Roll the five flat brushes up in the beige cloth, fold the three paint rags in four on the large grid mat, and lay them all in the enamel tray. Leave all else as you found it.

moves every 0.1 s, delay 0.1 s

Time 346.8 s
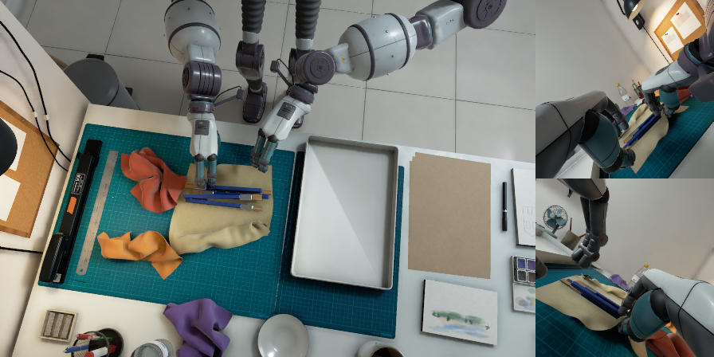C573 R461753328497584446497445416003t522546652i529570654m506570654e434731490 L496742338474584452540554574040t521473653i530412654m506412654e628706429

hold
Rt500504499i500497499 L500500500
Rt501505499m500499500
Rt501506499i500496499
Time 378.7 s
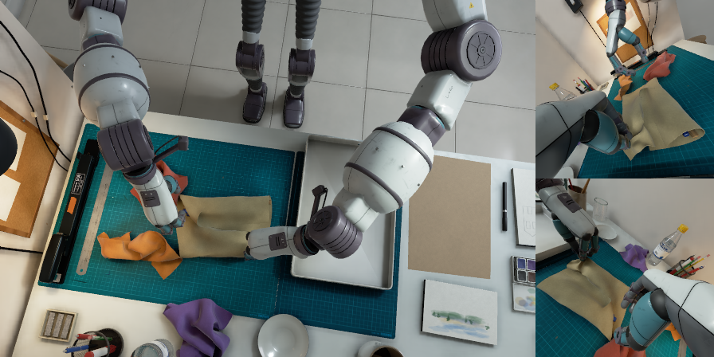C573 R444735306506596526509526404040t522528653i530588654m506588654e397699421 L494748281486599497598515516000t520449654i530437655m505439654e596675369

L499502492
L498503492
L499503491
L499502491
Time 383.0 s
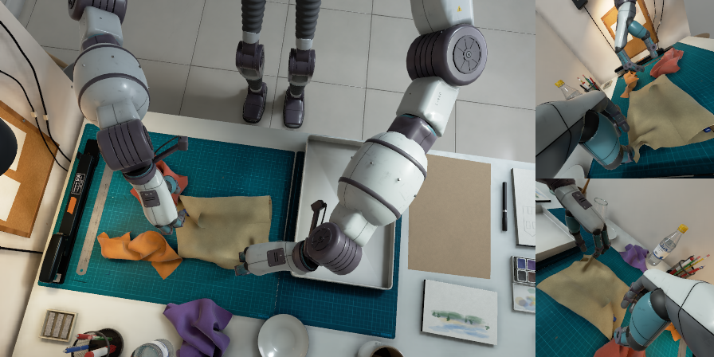C573 R444735306506596526509526404040t522528653i530588654m506588654e397699421 L493746272486599497598514516030t522468653i530417655m506416655e588674366

L504491514502487500500t500501500i500499500m500499500e533496509
L505493518502484501500t500505500i500496500m500496500e536498512
L505494519502483501500t500501500i499499500m500499500
L504494519502483501500t500504500i499496500m500496500
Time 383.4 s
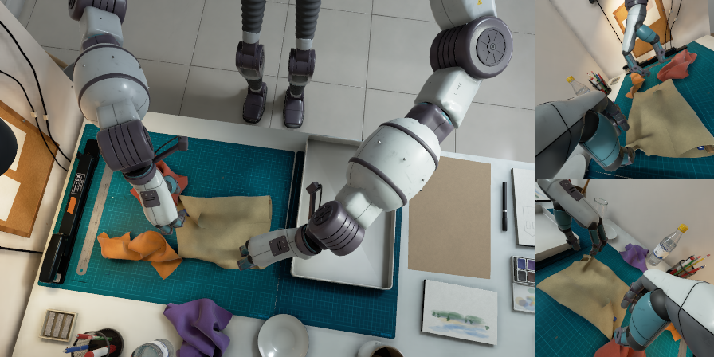C573 R444735306506596526509526404040t522528653i530588654m506588654e397699421 L495742278486599497593514534036t521470653i530414655m505414655e599672368

L503494519502483501500t500501500i500499500m500499500
L503495519502483500500t500504500i500496500m500496500
L504494518502483500500t500501500i500499500m500499500
L504493519502483501500t500504500i500496500m500496500
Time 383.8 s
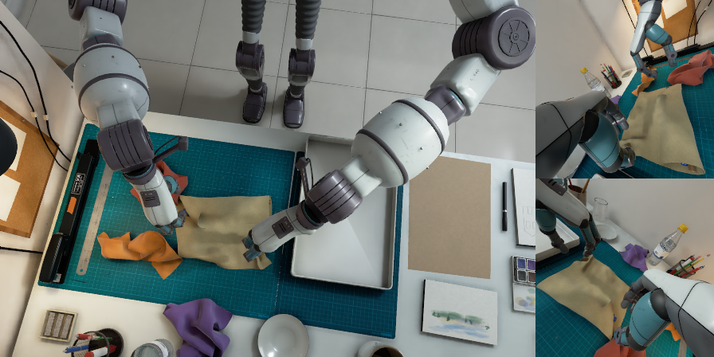C573 R444735306506596526509526404040t522528653i530588654m506588654e397699421 L496740286487599496582513556042t521473653i530411655m505410655e611670372

L504494519502483501500t500501500i500499500m500499500
L504494519502483500500t500504500i500496500m500496500e512508513
L503494518502483500500t500501500i500499500m500499500e509509512
L503494518502483500500t500504500i500496500m500496500
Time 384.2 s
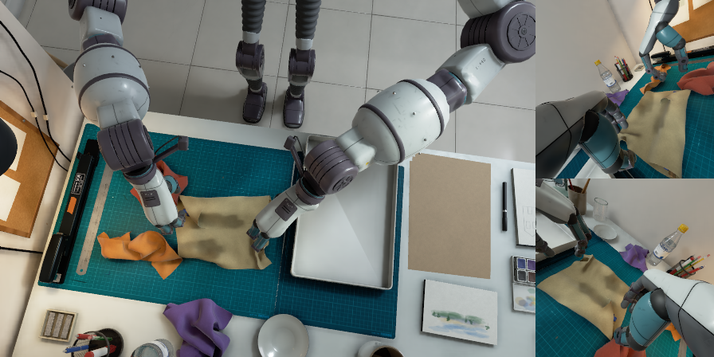C573 R444735306506596526509526404040t522528653i530588654m506588654e397699421 L498737294487599496565511575048t521476653i530408655m505407655e617673378

L504495518502483500500t500501500i500499500m500500499
L504494518501483499500t500504500i500496500m500496500
L504495518501484499500t500507500i500494500m500494500
L501496512501490500500t500509500i500492500m500491500
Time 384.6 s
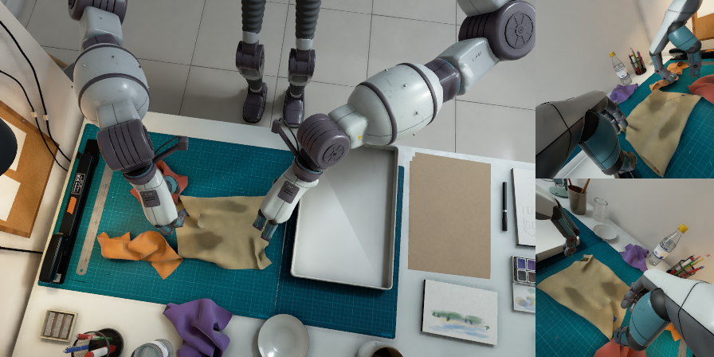C573 R444735306506596526509526404040t522528653i530588654m506588654e397699421 L500735300488599496548510587052t521478653i530405655m505406654e620678383

L500499504i500494500
hold
hold
R506506501496501497500t500498500i500502500m500502500 L495505503501495502500
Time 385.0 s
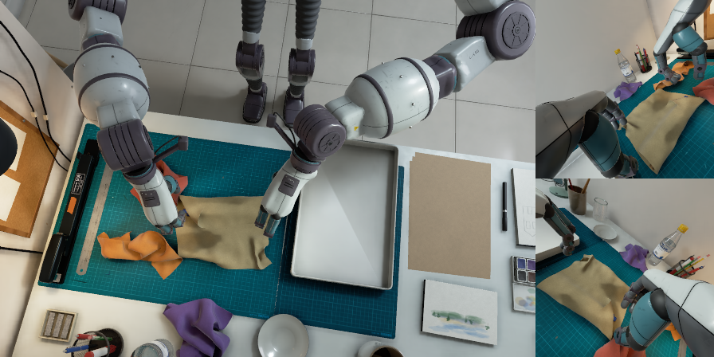C573 R444735306506596526509526404040t522528653i530588654m506588654e397699421 L500734303488599495540509591069t521486653i530397655m505397654e620680385

R512510503492503494500 L489510505502489505500
R516514506490504492500t500495500i500505500m500505500 L486515508503487507500t500502500i500498500m500498500
R515512505489504492500t500498500i500502500m500501500 L486513506503487507500t500501500i500499500m501500500e486519508
R516514505489504492500t500496500i500504500m500504500 L487513506502486506500t500503500i500498500m500498500e486518509
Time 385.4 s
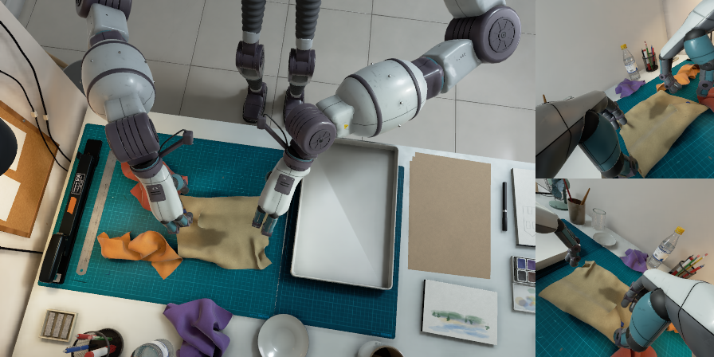C573 R448738307513598517507517402044t521526653i530590654m506591654e398704427 L496737305483598497528508596070t521487653i530397655m505396654e616686388

R516514505489505492500t500498500i500501500m500501500 L487514506502486506500t501501500m500499500
R516514505489505492500t500495500i500505500m500505500 L486514507502487507500t501502500i500498500m500498500
R514514505490504493500t500493500i500507500m500507500 L487514507502488506500
R509514503494503495500t500490500i500510500m500510500 L492514504502492504500
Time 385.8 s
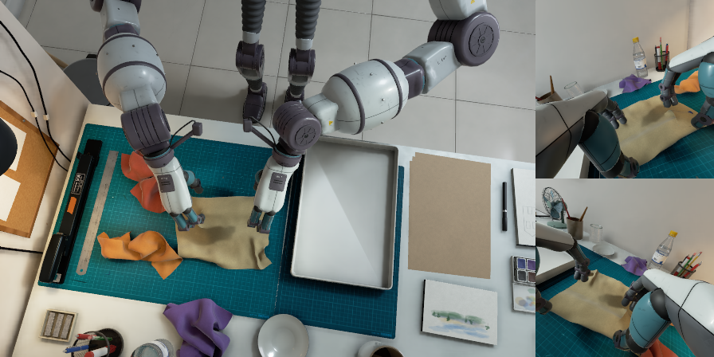C573 R455744308525597501501501400051t521522653i530594654m505594654e401711439 L491743307474596496508506599073t521489653i530395655m506395654e610694392

R504514501t500490500i500510500m500509500 L497514501t500501500
R500514499 L501514499
R500515500i500503500 L500514500
R500514500 L500514500501500500500
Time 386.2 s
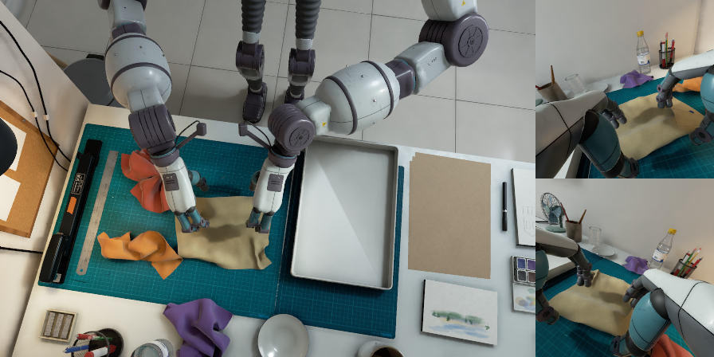C573 R458749308529596495499496400074t521511653i530606654m505605654e404715444 L488748308470595496501504600075t522490653i530394655m506394654e607698395

R500512500501500500500 L500513501
R500507500
L500503500
hold
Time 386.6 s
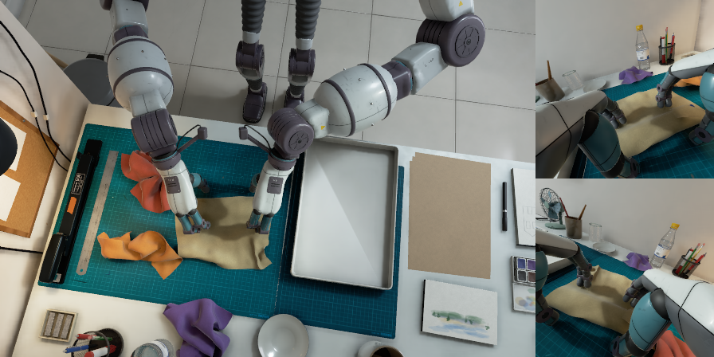C573 R458754308529596496499497400075t521510653i530606654m505606654e405715444 L488753308470595497501503600075t522490653i530394655m506394654e606700396

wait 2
Rm501501501
Rt500502500i500498500m500498500 Lt500498500i500502500m500502500
R500500501t500505500i500497500m500499500 L500500501t500496500m500501500
R500501502t500501500i500499500 L500500502t500499500i500501500
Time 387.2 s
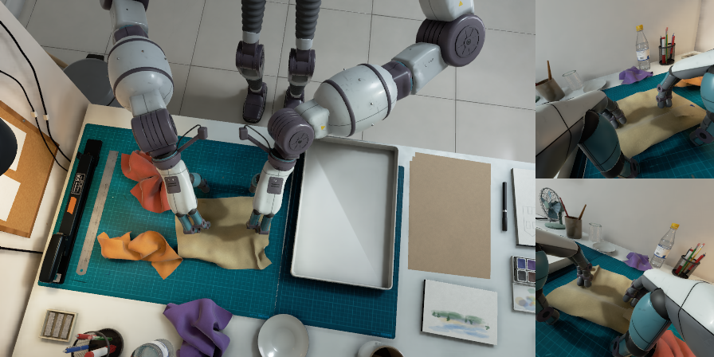C573 R458754308529596496499496400076t521510653i530606654m506606654e405715445 L488753308470595497501503600075t522490653i530394655m506394654e606700396

R500501502t500503500i500497500m500497500 L500500503t500497500i500503500m500503500
R500500502499500500500i500498500m500499500 L500500503499500500500i500502500m500501500
R500500503t500499500i500499500 L500500502t499500500i500501500
R500500503t500502500i500497500m500497500 L500500502t500498500i500502500m500503500
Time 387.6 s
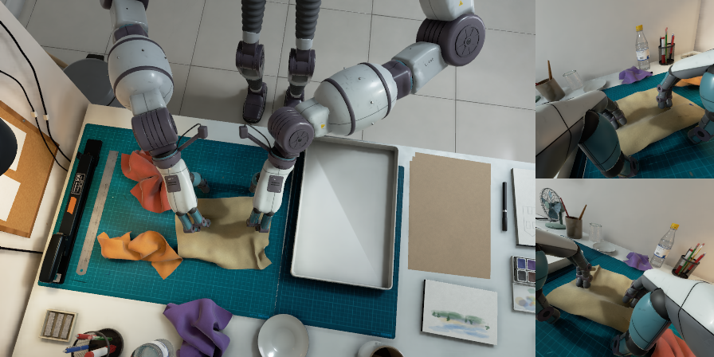C573 R458754309529596496499496400070t521513653i530603654m506605654e404715446 L488753309470595497501503600070t522487653i530397655m506396654e606700397

R500500502t500504500i500495500m500495500 L499499502t500496500i500505500m500505500
R501501502i500495500m500493500 L499500503m500505500e502498498
R501500503t500504500i500495500 L500500503t500496500i500505500m500505500
R500500503499500500500t500504500i500495500m500495500 L501500502499500500500t500496500i500505500m500505500
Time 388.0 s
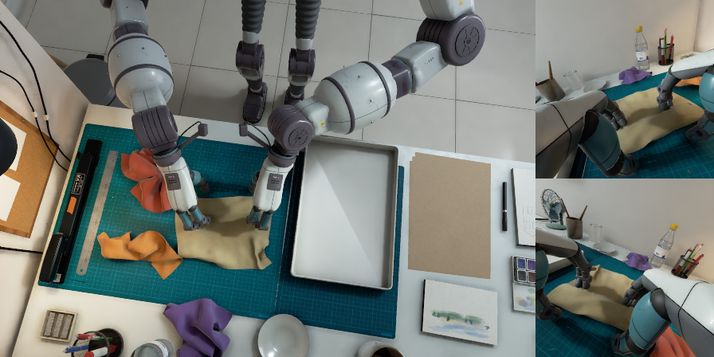C573 R458754310529596495499495400062t521516653i530598654m506600654e404716447 L488753310470595496501504600062t522484653i530401655m506401655e606700397

R499500503498500500500t500504500i500495500m500495500 L500499502498500500500t500496500i500505500m500505500
R500500503497500500500t500504500i500495500m500495500 L500499503497500500500t500496500i500505500m500505500
R500499502497500500500t500504500m500495500 L500499503496500500500t500496500i500504500m500505500
R500499502496500500500t500504500i500496500m500495500 L500500503496500500500t499496500i500505500m500505500
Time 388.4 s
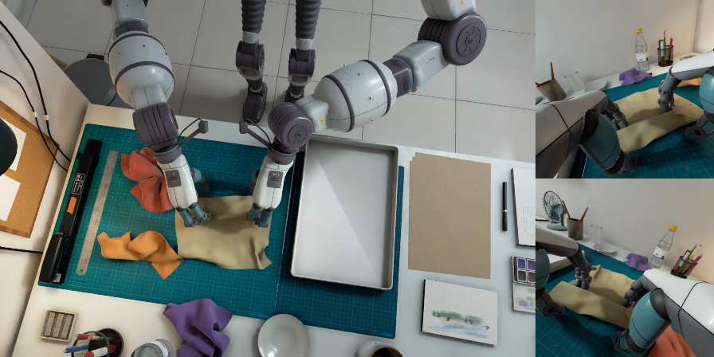C573 R458754311529595493499493400052t522521653i530592654m506595654e404716449 L488753311470595494501507600052t522479653i530407655m506406655e607701398

R500499503496500500500t500504500m500495500 L500500503496500500500t499496500i500503500
R500500503496500500500t500504500i500496500m500495500 L500500503497500500500t500496500i500504500m500504500
R500500503497500500500t500504500m500496500 L500500503496500500500t500495500
R500500503497500500500t500504500i500496500m500495500 L500500502496500500500t500495500i500504500m500504500
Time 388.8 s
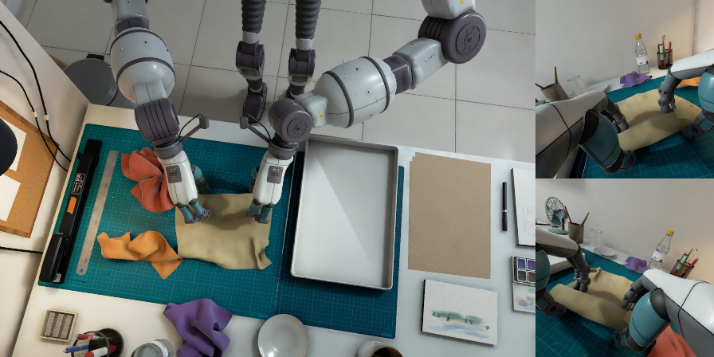C573 R458754312529595488499487401043t522525653i529588654m506589654e404717452 L488753312470595489501512599042t521475653i530412655m506412655e608702400

R500500503496500500500t500504500 L500500503496500500500t500495500
R500500502496500500500t500501500i501500500m500499500 L500499502497500500500t500498500m500501500
Rt500504499i500497499m500499499 Lt500494499i500504499m500503499
R500500500t500507498i500495499m500497499 Lt500493498i500505499
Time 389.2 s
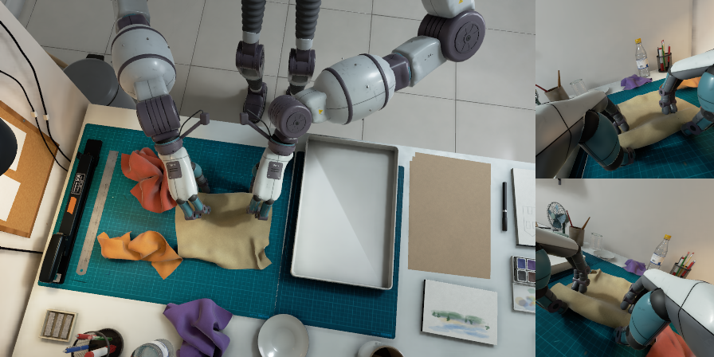C573 R458754313529594483499482402035t522529653i530585654m506585655e404718456 L488752313470594484501517598034t522469653i530416655m506415655e609703402

Rt500507499 Lt500494499i500505499m500503499
Lm500502500
Lt500498500i500502500m500502500
Rt500503499i500499500m500497500 Li500502500m500503500
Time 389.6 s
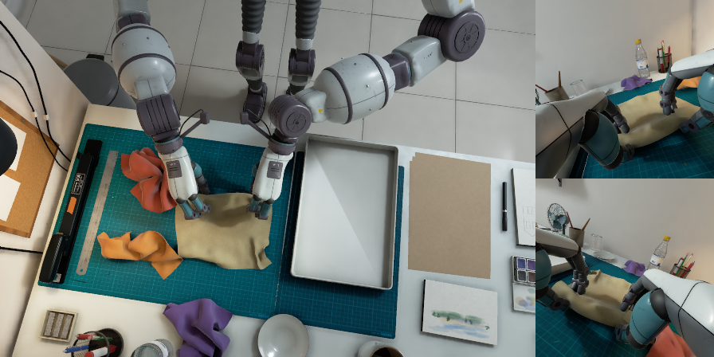C573 R458753313529594482499482402028t522534652i530580653m506584654e404718456 L488752313470594483501518598024t522464652i530421654m506417654e609703402

Rt500504499 Lt500497500i500502500
Ri500499500 Lt500496499i500503499m500503499
Ri500499500 Lm500503499
Rm500496499 Lm500504499
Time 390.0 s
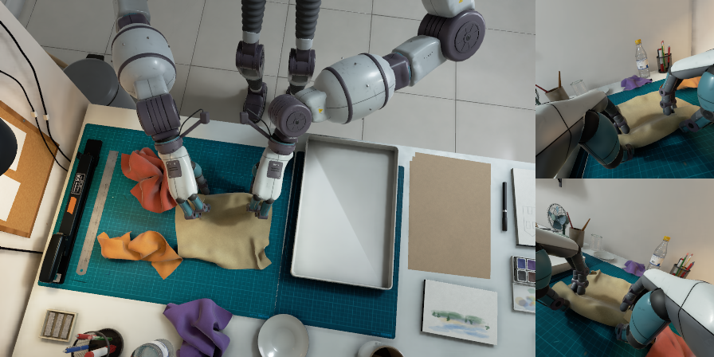C573 R458753313529594482499481402027t522535652i530580654m506584654e404718456 L488752313470594483501518598023t522463653i530422654m506418654e609703402

Ri500499500
Li500502500
hold
hold
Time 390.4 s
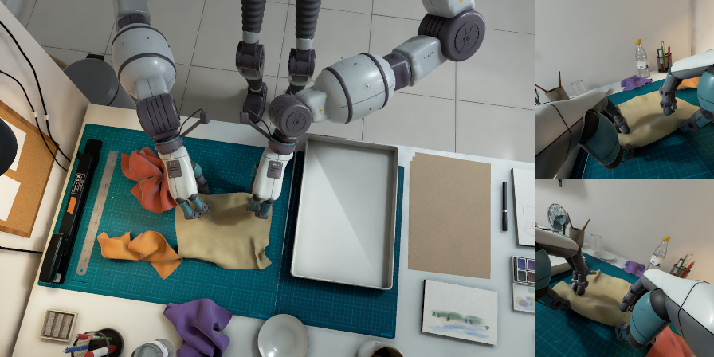C573 R458753313529594482499481402026t522535652i530579654m506584654e404718456 L488752313470594483501518598022t522463652i530423653m506419654e609703402

R500502498506500500500 L500501498505500500500t500498500m500502500
R500501496513500500500 L500500496513500500500
R500501494518500500500 L500500493518500499500
R500502494520500500500 L500501493519500499500t500497499m500503499e492485476
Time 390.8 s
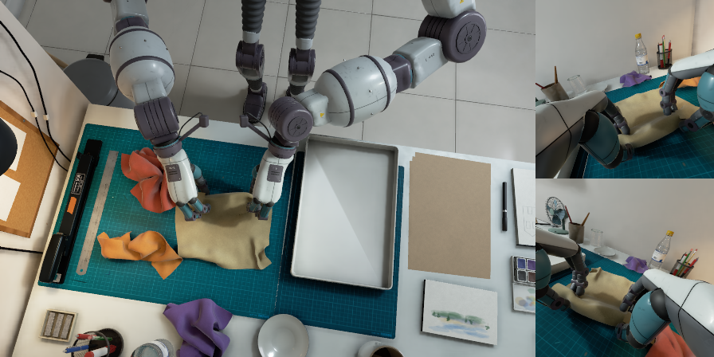C573 R458753313529595489499489401025t522535652i530578654m506584654e403717452 L488752313470595490501510599021t522463652i530424653m506420654e608702400

R500501494519500500500 L500501494518500500500e492486478
R500500495517500499500t500502500m500497500 L500500496517500500500i500501500
R500500496515500499500 L500500496515500500500
R499499496514500500500t500503500 L500500496514500500500
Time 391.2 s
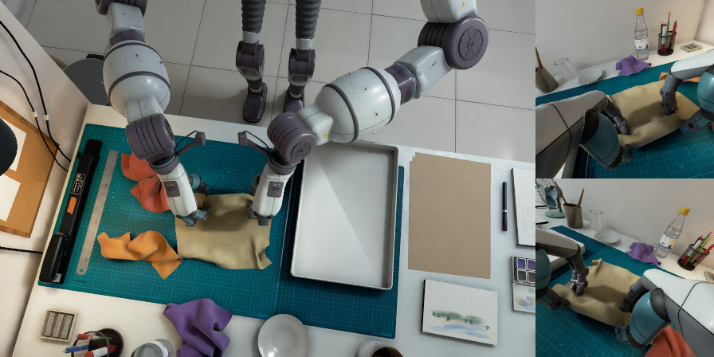C573 R458752311530594516499517401025t522535652i530578653m506582654e404712438 L488751311471594516501483599020t522463652i530424654m506422653e605696391

R500500496515500500500 L500500495514500500500t500496500
R500500496515500500500t500504499i500499500m500497500 L500499495515500499500
R500500496515500500500t500505499 L500499496515500499500
R499499496514500500500i500498500 L499499496514499500500
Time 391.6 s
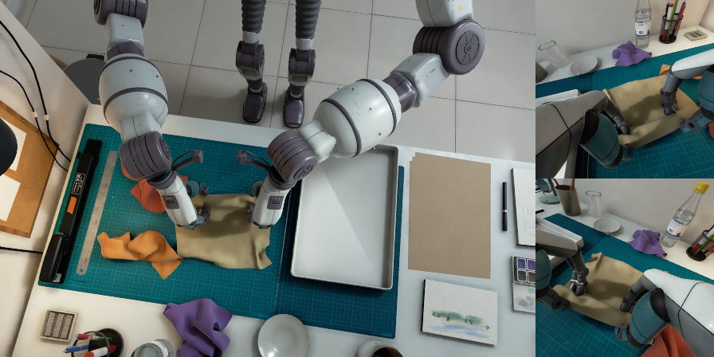C573 R458752310530589534499536407025t522535653i530578654m506582654e407708426 L489750310471589535501464593019t522463653i530424654m506421653e600693385

R500499496514500500500 L500499496514499500500t500496499i500502500m500502500
R500499496514500500500t500506499m500497499 L500499497514500500500
R500499496514500500500m500496499 L500499496514500500500
R500499496514500500500 L500499496514500500500m500502500
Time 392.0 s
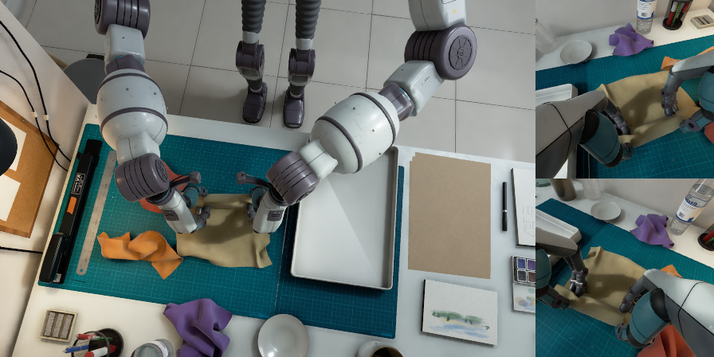C573 R458751310530581551500554416023t522536653i530577654m506582655e410703415 L489750310471580552501446584016t522460652i530425654m506422654e594691380

R500499496515500500500i500499500 L500499495515500500500m500502500
R500499495517500500500 L500500495517500499500t500498500i500501500
R500500495519500501500t500505499m500495499 L499501496519500499500t500497500i500502500m500503500
R499501495519500501500i500499500 L499500496519500500500m500503499e470487483
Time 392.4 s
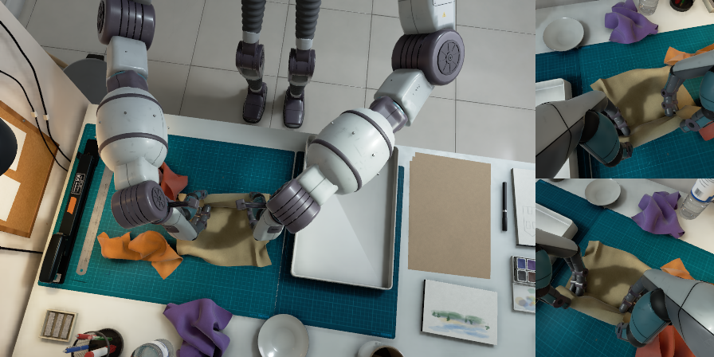C573 R458750309530567568500572430022t522536653i530576654m506582655e416696404 L489749309471566569501428569015t522459652i530426654m506422654e586689375

R500502497514500501500 L500501497514500500500e479490487
Rt500506499 Lt500496499i500502499m500504498
R500502502i500499500m500495499 Lm500504499
R499500502500500500500t500507499 Li500501500
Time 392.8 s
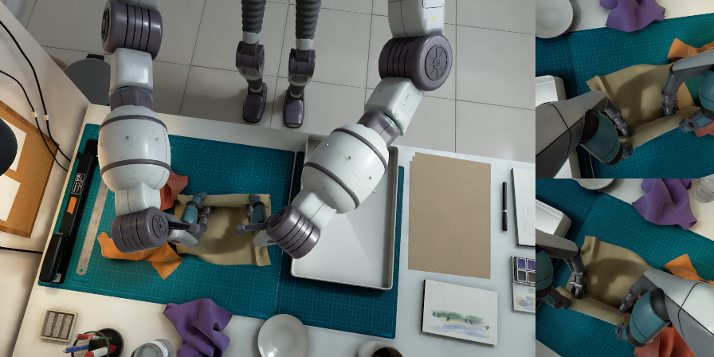C573 R458749308530555578500582442021t522535653i530575654m506580655e423688392 L488749308471554579501418557013t521459653i530428654m506423655e577685370

hold
R500501500t500507499i500499500
Rm500495498 Lt500498499
L500500500t500498500
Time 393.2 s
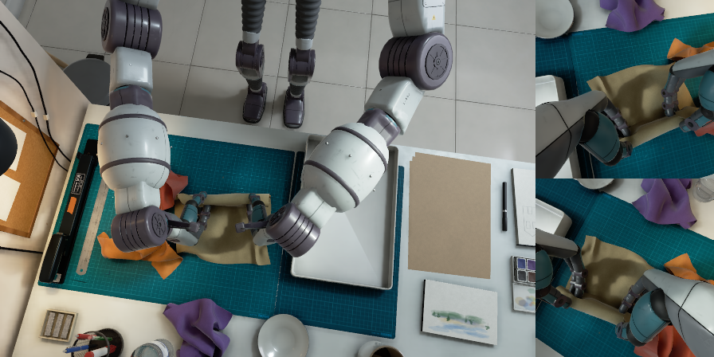C573 R458749308530555578500582442020t522536653i530574654m506580655e423688393 L488748308471555579501418557012t521458652i530429654m506422655e577685370

Lt500499500i500499500
Lt500499500
hold
Lt501500500
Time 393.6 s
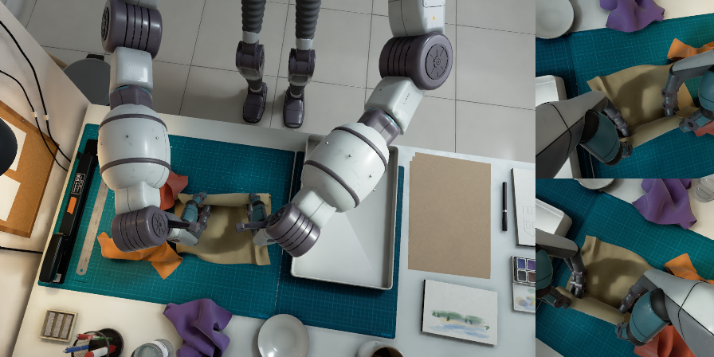C573 R458749308530555578500582442020t522536653i530574654m506580655e423688393 L488748308471555579501418557012t521458653i530428654m506423655e577685370

Li500499501
hold
hold
Lt500500501m500503499
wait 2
Rt500508498i500499500m500494498 Li500501500m500503499
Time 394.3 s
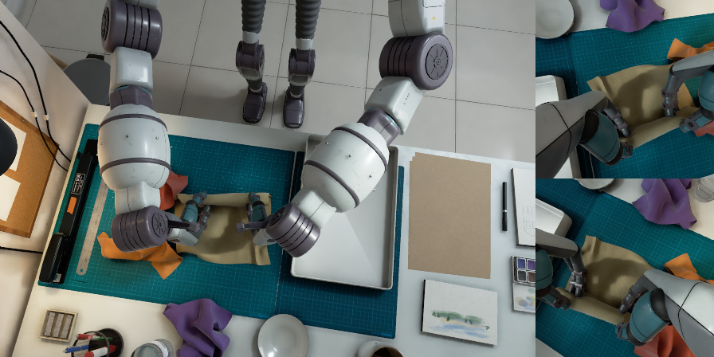C573 R458749308530555578500582442020t522536653i530574654m506580655e423688393 L488748308471555579501418557014t521460654i530427655m505424655e577685370

Lt500498499
Lm500504499
hold
hold
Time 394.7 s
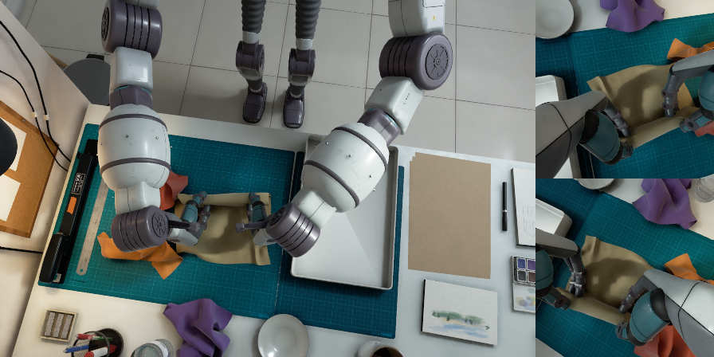C573 R458749308530555578500582442019t521536653i530573654m506580655e423688393 L488748308471555579501418557013t521460653i530428655m505424655e577685370

hold
hold
hold
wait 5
Lt500499500
